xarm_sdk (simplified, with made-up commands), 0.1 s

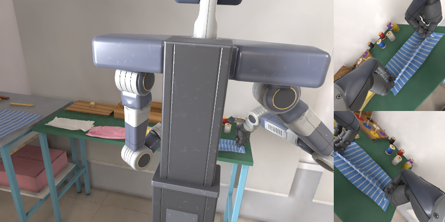R 451 -183 23, 0 0 -100, 97 26 0, 0, tips 14 37 123, 20 46 124, 4 46 125, -13 48 122, -28 50 109. L 429 6 23, 0 0 -100, -97 26 0, 0, tips 15 -36 123, 22 -47 125, 5 -46 124, -13 -48 122, -28 -50 110. Base. Camera -630 -47 631, 90 19 -40, 22 -97 4
right.set_servo_cartesian([450.6, -183.3, 22.8, 179.8, 0.0, 104.8])
right.set_gripper_position(0)
right.move_thumb(13.9, 37.0, 122.7)
right.move_index(19.7, 46.2, 124.1)
right.move_middle(3.8, 46.1, 124.7)
right.move_ring(-12.8, 48.4, 121.8)
right.move_little(-27.7, 50.2, 109.3)
left.set_servo_cartesian([428.8, 6.1, 23.0, -179.8, 0.1, -105.2])
left.set_gripper_position(0)
left.move_thumb(15.0, -35.9, 123.0)
left.move_index(21.6, -47.4, 124.6)
left.move_middle(4.7, -45.5, 124.5)
left.move_ring(-12.7, -48.0, 121.8)
left.move_little(-27.7, -50.5, 109.9)
base.move(0.0, 0.0, 0.0)

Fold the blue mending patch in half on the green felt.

right.set_servo_cartesian([445.4, -183.8, 22.1, 179.9, 0.1, 104.8])
right.set_gripper_position(91)
right.move_thumb(14.9, 32.0, 124.7)
right.move_index(20.7, 59.2, 125.1)
right.move_middle(3.8, 62.1, 126.7)
right.move_ring(-12.8, 58.4, 121.8)
right.move_little(-27.7, 66.2, 110.3)
left.set_servo_cartesian([424.4, 6.8, 22.5, -179.8, 0.2, -105.2])
left.set_gripper_position(73)
left.move_thumb(15.0, -31.8, 125.0)
left.move_index(21.6, -60.4, 126.6)
left.move_middle(3.7, -60.5, 125.5)
left.move_ring(-12.7, -60.0, 121.8)
left.move_little(-27.7, -63.5, 109.9)
